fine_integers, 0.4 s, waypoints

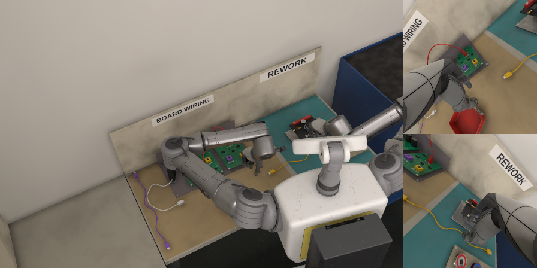R 517 -193 126, 4 -5 -100, 97 23 3, 15, tips 15 29 134, 16 73 135, 7 47 80, -11 43 71. L 450 111 126, -17 6 -98, -96 -23 16, 15, tips 15 -28 134, 16 -73 135, 7 -47 80, -11 -44 71. Base. Camera -628 442 1690, 65 -8 -76, -23 -97 -10
51747,-19279,12621,19112,24131,-265,1505,1503,2891,13385,1630,7345,13502,688,4686,7977,-1058,4329,7092,44994,11136,12603,23991,-19065,-2646,1541,1491,-2814,13379,1620,-7283,13534,719,-4667,7974,-1060,-4352,7135,0,0,0

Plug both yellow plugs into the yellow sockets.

56079,-30971,7558,17036,21782,-3744,1538,1488,2902,13384,1614,7296,13497,685,4707,7933,-1059,4323,7093,48066,2281,7404,26285,-20838,-8399,1536,1497,-2769,13379,1665,-7328,13526,706,-4687,7954,-1053,-4359,7077,4,1,2
